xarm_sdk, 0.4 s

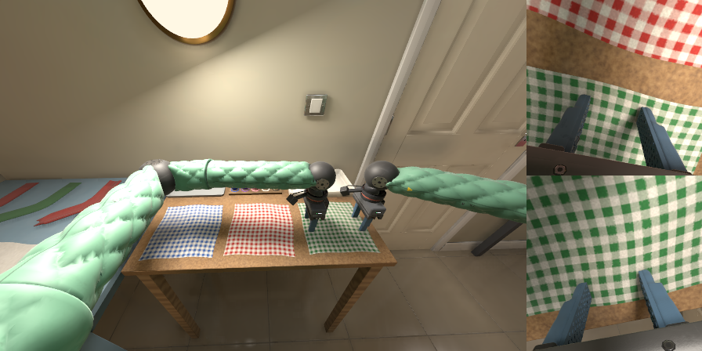R 565 -378 18, 0 0 -100, 100 -2 0, 51. L 569 -194 18, 0 0 -100, 100 -1 0, 50. Base. Camera 149 -9 533, 81 -3 -58, -4 -100 0
right.set_servo_cartesian([564.9, -377.8, 17.7, 179.7, 0.1, 89.1])
right.set_gripper_position(394)
left.set_servo_cartesian([568.7, -194.3, 17.7, 179.9, -0.1, 89.5])
left.set_gripper_position(388)
base.move(0.0, 0.0, 0.0)

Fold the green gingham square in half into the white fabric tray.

right.set_servo_cartesian([564.8, -377.6, 15.0, 179.7, 0.1, 89.1])
left.set_servo_cartesian([568.7, -194.0, 14.6, 180.0, -0.1, 89.4])
